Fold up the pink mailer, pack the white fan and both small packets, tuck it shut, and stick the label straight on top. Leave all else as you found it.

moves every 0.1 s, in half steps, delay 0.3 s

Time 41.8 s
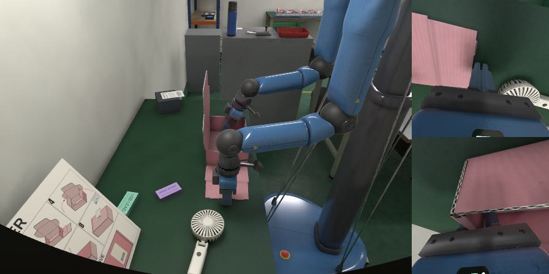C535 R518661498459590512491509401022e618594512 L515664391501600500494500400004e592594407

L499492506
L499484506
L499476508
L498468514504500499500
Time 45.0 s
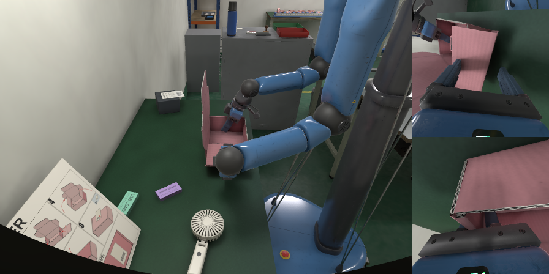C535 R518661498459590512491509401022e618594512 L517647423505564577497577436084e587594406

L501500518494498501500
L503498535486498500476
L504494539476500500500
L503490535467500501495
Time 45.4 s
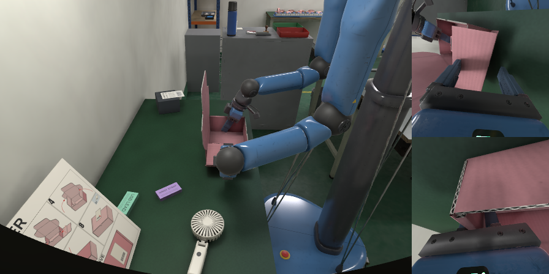C535 R518661498459590512491509401022e618594512 L517647425504565576497576435077e589594407

L500490536460500500500
L500494542453500501500
L500500542453500503500
L498506538455500503492
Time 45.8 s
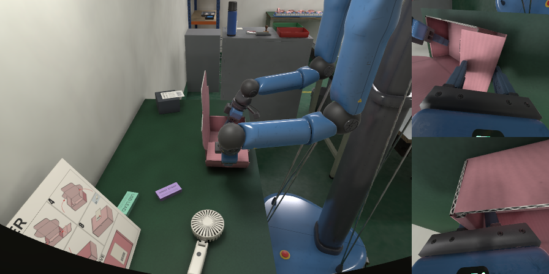C535 R518661498459590512491509401022e618594512 L518645433503582557497558418059e595593407

L492524525459498514500
L487540508465498527495
L486546498474498534500
L486546496482496538490
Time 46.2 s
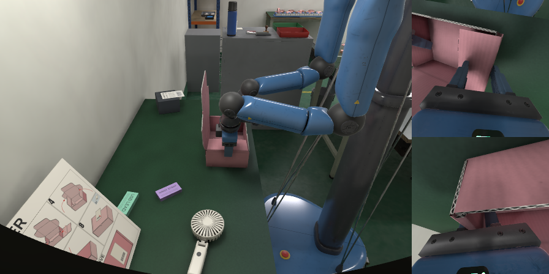C535 R518661498459590512491509401022e618594512 L518647440498597526495526403051e596593404

L485540492484496536500
L485536492483494532490
L488522484482492524500
L493516483485494518490
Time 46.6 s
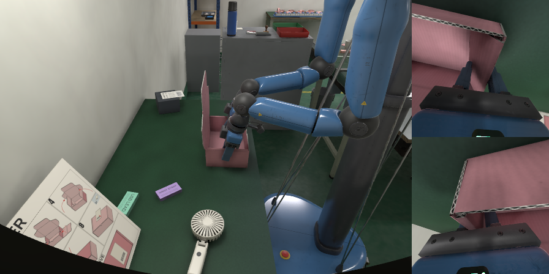C535 R518661498459590512491509401022e618594511 L516656439468595506493504400033e603592399

L495514477486494510494
L495512477487492506500
L497510483490494502500
hold
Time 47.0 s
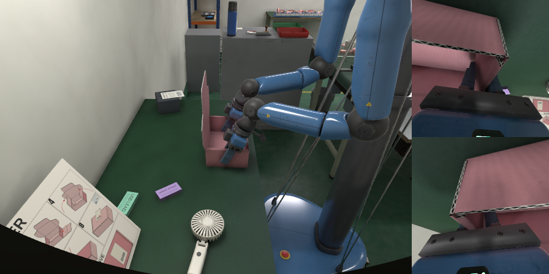C535 R518661498459590512491509401022e618594511 L515657436457590496498494400022e605591395

hold
hold
L497506491
hold
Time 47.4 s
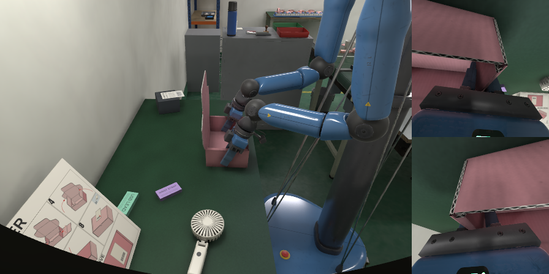C535 R518661498459590512490509401022e618594512 L515658435456589493499491400021e605591395

hold
hold
hold
hold
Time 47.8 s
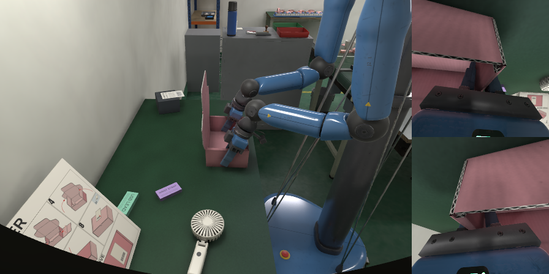C535 R518661498459590512490509401022e618594511 L515658435456589492499491400024e605591395

hold
R496510501501500504500 L499510492
R495504503501498504500 L500514488
R495502505 L500522486498498498500
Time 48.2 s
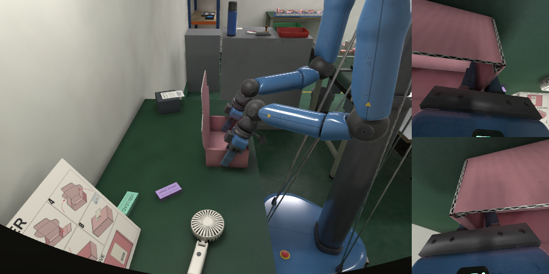C535 R518661498459590512490509401022e618594511 L515658435456589492499491400024e605591395

R495504503 L500528486
L500536486
L500542486
L500538486
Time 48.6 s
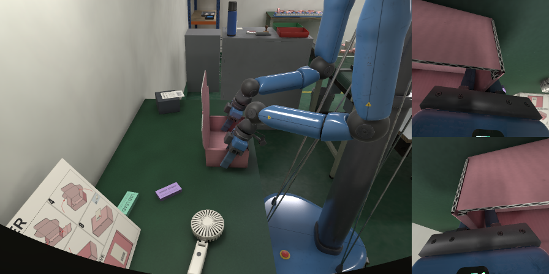C535 R518660499458590512491509401022e619594512 L514659434455589493499492400024e606591395

hold
hold
L498532486
L498524490
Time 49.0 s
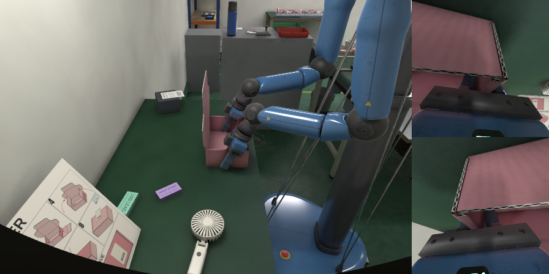C535 R518660499457590512491509401022e618593512 L515661434457590493499492400024e605591396

L497516495
hold
L497516495
hold
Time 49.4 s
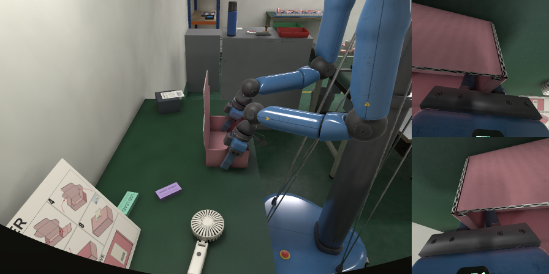C535 R518660499457590512491509401022e619594512 L515661434459591492499491400023e604592396

hold
R503480496497500493505 L496506499
R509452491494498487511 L499490504500498502507
R513420492491496482500 L507452505503500494500
R522402499487496478510 L518412501507502483513
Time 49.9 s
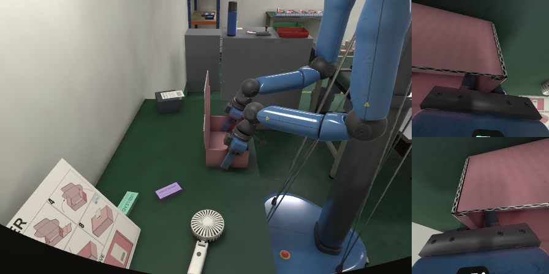C535 R518660499458590512491509401022e619594512 L515661434458591493499491400023e604592396

R527404524488496484500 L523394493512498474500
R528422553491496493495 L518400478512492472504
R526444581495498503500 L495440439509476479500
R523460603498500512492 L475484401506458487504
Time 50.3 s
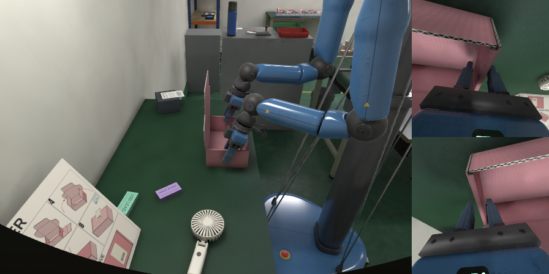C535 R523639500471596503495501400033e618594511 L518645435469595498498497400036e606591396

R523466611502500516500 L467506388504450488500
R523468603503500517500 L467510386504450490504
R515480563504502511500 L471510388503452492500
R505492523 L473510389503452492504
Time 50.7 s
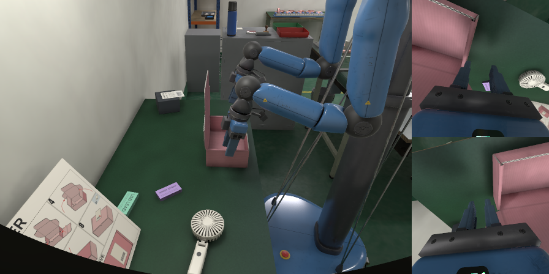C535 R528630517466594500496499400022e626593509 L515637420480598498520502402044e603592404

L471512388503450492500
L471514388503450492504
L471514388503450492500
L473516389505450493500
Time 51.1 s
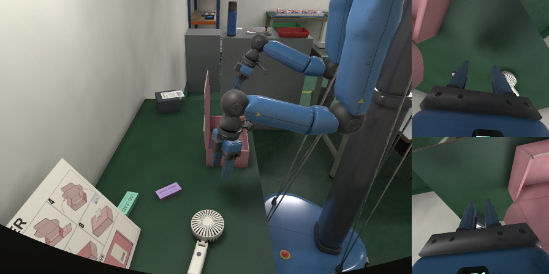C535 R530626528460591502495500400022e629593507 L508640396488599495554503416052e592594407

L473518389505450493500
L471522386505448495500
L471526384507448495500
L474528391507452495500
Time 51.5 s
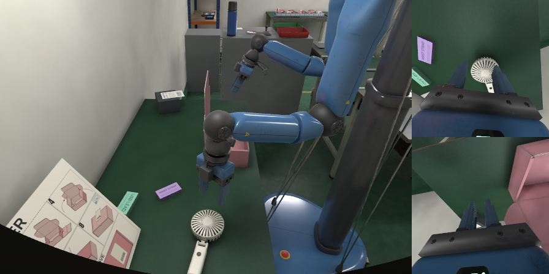C535 R530626528460591502495500400022e629593507 L501644369497600496584501445056e577593402

L484516431505468497500
L496504475
L503498496
hold
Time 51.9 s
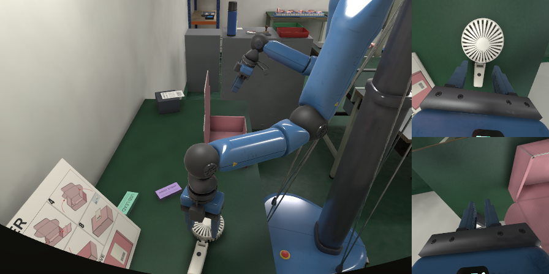C535 R530626528460591502495500400022e629593507 L496649348501600500597499476056e563589391

hold
hold
R500500498 L500500498
hold
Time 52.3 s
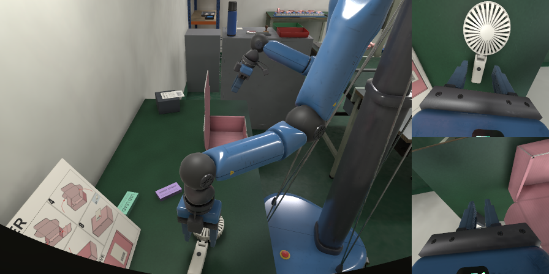C535 R530626528460591502495500400022e629593507 L496649348501600500597499476056e563589390

hold
L502500500
hold
hold
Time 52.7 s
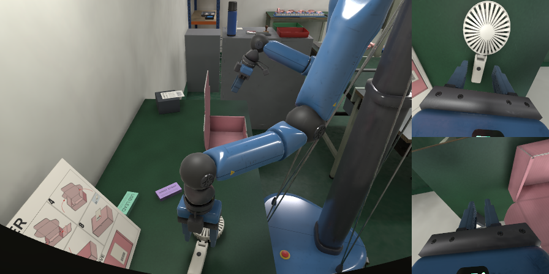C535 R530626528460591502495500400022e629593507 L496649347501600500597499476056e563589390

L500528502500500502500
L500558502
L500562502
L498552502
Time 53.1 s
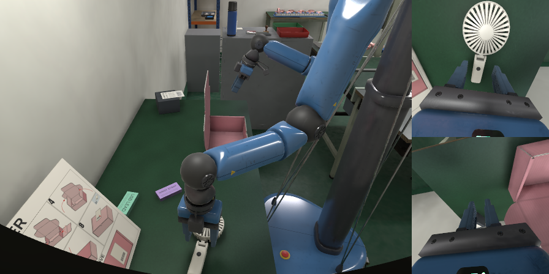C535 R530626528460591502495500400022e629593507 L496650348500600500597500476056e563589391

L500530500
hold
hold
L502500502498500500468
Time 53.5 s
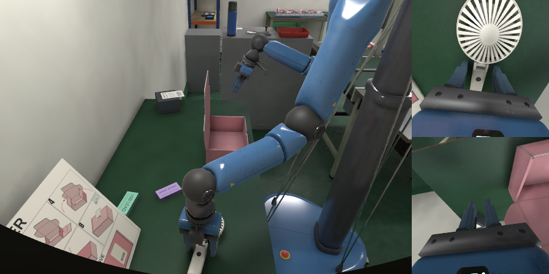C535 R530626528460591502495500400022e629593507 L496663348500600500597500476056e562588390

L500500500
hold
hold
hold
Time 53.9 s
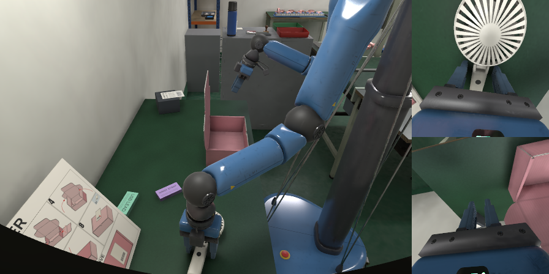C535 R530626528460591502495500400022e629593507 L496663348500600499597500476056e562588390

hold
hold
hold
L500456500500500500490
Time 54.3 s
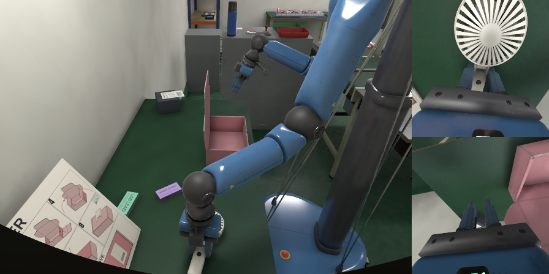C535 R530626528460591502495500400022e629593507 L496663348500600499597500476031e562588390

L500420500
L502438502
L502478502
hold
hold
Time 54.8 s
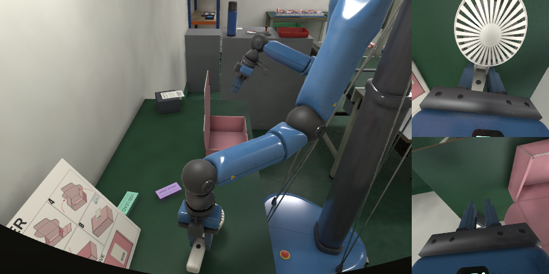C535 R530626528460591502495500400022e629593507 L496652348500600499597500476031e564589391

hold
hold
hold
hold
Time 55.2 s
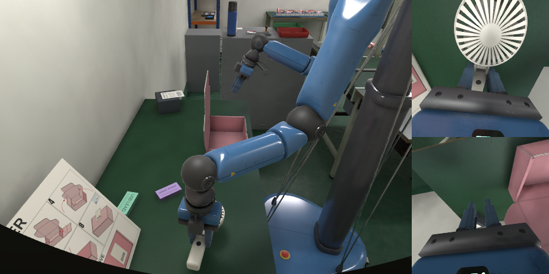C535 R530626528460592502495500400022e629593507 L496652348500600499597500476030e563589391

L502498500
L502498500
hold
hold
B502501499
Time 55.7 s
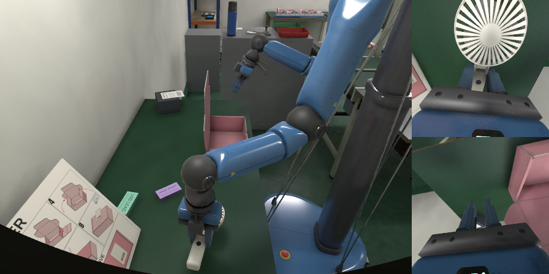C535 R530626528460591502495500400022e629593507 L496651348500600499597500476030e564589391

B509505494
R500500500 B519511489
B526515485
B529516483
B527515483
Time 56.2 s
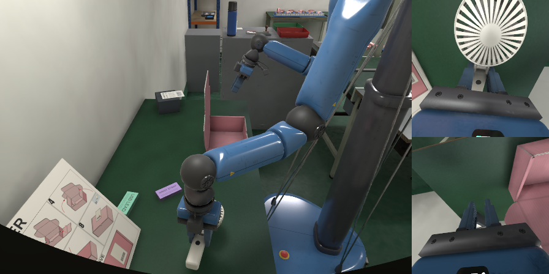C535 R530626529459591503494500400022e626593506 L493651349499600499597500475030e558589391

B521511487
B512506493
hold
hold
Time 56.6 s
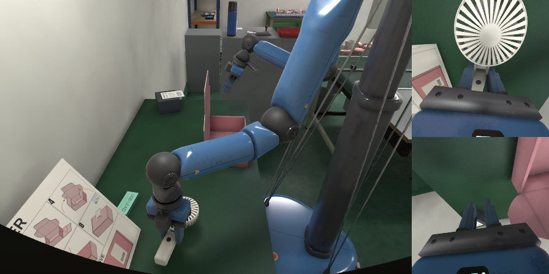C535 R517627530461592505489501401022e615593502 L471652352501600499595499470030e542589391

hold
hold
hold
hold
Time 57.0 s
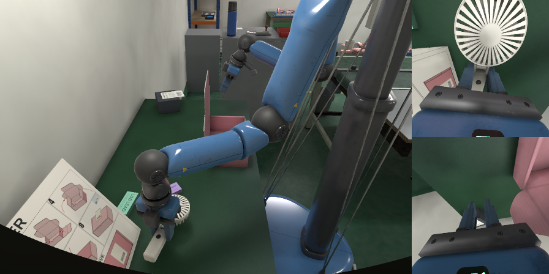C535 R518626530460591505488500401022e615593502 L472651353500600499595500470030e541589391

hold
hold
hold
hold
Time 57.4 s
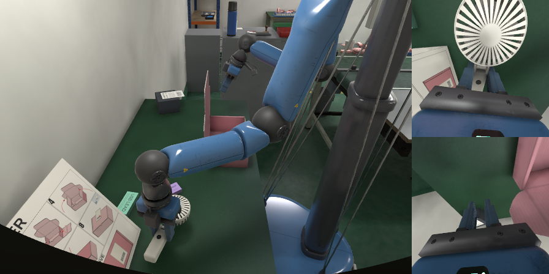C535 R517626530460592505488501401022e614593502 L471652352500600499595500470030e541589391

L526486542500516500500
L552472585500532500500
L568464600500538500500
L572462598502542498500
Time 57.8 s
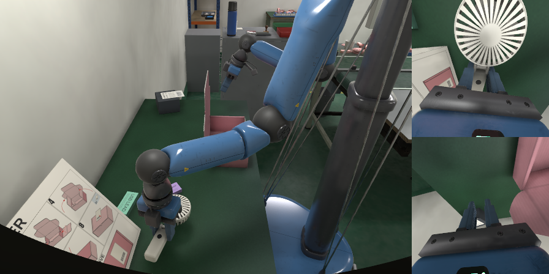C535 R518626530460591505488500401022e615593502 L472651353500600499595500468030e544590393

L574462594502546498500
L575464591500548498500
L577466589500554498500
L580466587502558498500
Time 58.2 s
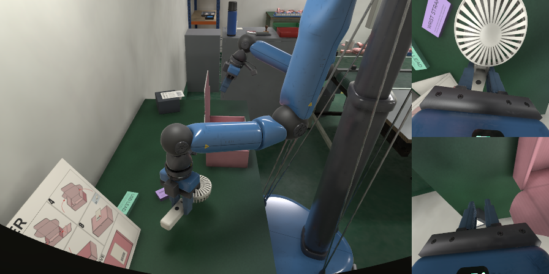C535 R518626530460591505488500401022e615593502 L488642377499600499578500438030e563594404

L584466586502564498500
L588466584502572498500
L588468584502580498500
L584474584502588498500
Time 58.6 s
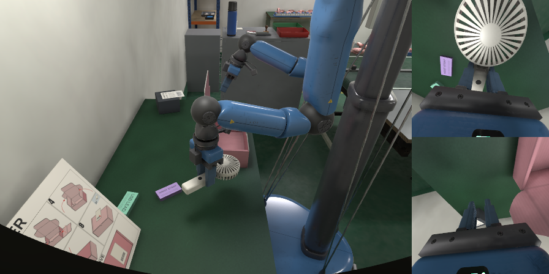C535 R518626530460592505488501401022e615593502 L503636394499600499550499413030e584592407

L572482586502594498500
L559488590502596498500
L540494597500596498500
L523502603500596498500
